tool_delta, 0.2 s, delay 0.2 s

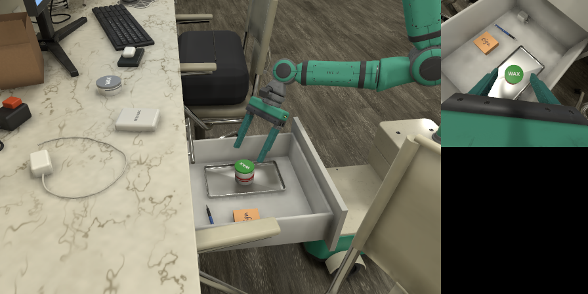R 94 722 890, -39 84 -38, -70 0 72, 90. Camera 837, 0 62 78, 100 0 0

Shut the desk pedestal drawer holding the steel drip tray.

R493485479500499502461
